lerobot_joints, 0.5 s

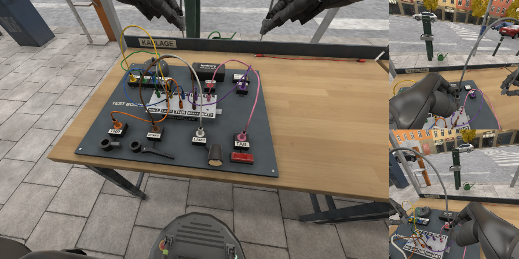R joints 137 52 -97 110 98 -54 84, 502 -88 299, 5 67 -74, 100 -7 0, 1, tips 14 35 125, 16 58 126, 6 45 63, -10 43 57, -22 42 51. L joints 136 52 -95 110 97 -55 84, 502 93 298, 5 -67 -74, -100 -7 0, 1, tips 15 -36 124, 16 -59 126, 7 -45 64, -10 -43 57, -22 -41 51. Torso joints 188. Base. Camera 147 13 420, 57 9 -82, 13 -99 -2
{"right_j1.pos": 137.3, "right_j2.pos": 51.9, "right_j3.pos": -97.1, "right_j4.pos": 110.0, "right_j5.pos": 97.9, "right_j6.pos": -54.2, "right_j7.pos": 83.8, "right_grip.pos": 1, "right_thumb_x.pos": 14.1, "right_thumb_y.pos": 35.5, "right_thumb_z.pos": 124.5, "right_index_x.pos": 15.8, "right_index_y.pos": 58.2, "right_index_z.pos": 126.4, "right_middle_x.pos": 6.4, "right_middle_y.pos": 45.0, "right_middle_z.pos": 63.0, "right_ring_x.pos": -10.0, "right_ring_y.pos": 43.2, "right_ring_z.pos": 56.6, "right_little_x.pos": -22.1, "right_little_y.pos": 41.8, "right_little_z.pos": 51.1, "left_j1.pos": 136.0, "left_j2.pos": 52.0, "left_j3.pos": -95.5, "left_j4.pos": 110.1, "left_j5.pos": 97.0, "left_j6.pos": -55.2, "left_j7.pos": 84.3, "left_grip.pos": 1, "left_thumb_x.pos": 14.5, "left_thumb_y.pos": -35.9, "left_thumb_z.pos": 124.1, "left_index_x.pos": 16.2, "left_index_y.pos": -58.7, "left_index_z.pos": 126.4, "left_middle_x.pos": 6.7, "left_middle_y.pos": -45.0, "left_middle_z.pos": 63.8, "left_ring_x.pos": -10.0, "left_ring_y.pos": -43.2, "left_ring_z.pos": 56.8, "left_little_x.pos": -21.8, "left_little_y.pos": -41.5, "left_little_z.pos": 51.4, "t1.pos": 188.2, "forward.pos": 0.0, "left.pos": 0.0, "turn_left.pos": 0.0}

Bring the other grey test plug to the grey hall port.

{"right_j1.pos": 137.2, "right_j2.pos": 52.1, "right_j3.pos": -97.1, "right_j4.pos": 109.9, "right_j5.pos": 98.0, "right_j6.pos": -54.2, "right_j7.pos": 83.5, "right_grip.pos": 0, "right_thumb_x.pos": 15.8, "right_thumb_y.pos": 45.7, "right_thumb_z.pos": 121.5, "right_index_x.pos": 17.7, "right_index_y.pos": 48.3, "right_index_z.pos": 123.0, "right_middle_x.pos": 6.3, "right_middle_y.pos": 45.2, "right_middle_z.pos": 63.6, "right_ring_x.pos": -10.0, "right_ring_y.pos": 43.3, "right_ring_z.pos": 56.7, "right_little_x.pos": -21.7, "right_little_y.pos": 41.8, "right_little_z.pos": 51.1, "left_j1.pos": 136.0, "left_j2.pos": 51.8, "left_j3.pos": -95.5, "left_j4.pos": 110.0, "left_j5.pos": 97.0, "left_j6.pos": -55.2, "left_j7.pos": 84.4, "left_grip.pos": 0, "left_thumb_x.pos": 15.6, "left_thumb_y.pos": -44.8, "left_thumb_z.pos": 121.2, "left_index_x.pos": 17.6, "left_index_y.pos": -48.7, "left_index_z.pos": 123.4, "left_middle_x.pos": 6.6, "left_middle_y.pos": -45.1, "left_middle_z.pos": 63.5, "left_ring_x.pos": -10.2, "left_ring_y.pos": -43.6, "left_ring_z.pos": 56.2, "left_little_x.pos": -21.4, "left_little_y.pos": -41.5, "left_little_z.pos": 51.5, "t1.pos": 188.2, "forward.pos": -26.0, "left.pos": 77.6, "turn_left.pos": 0.0}
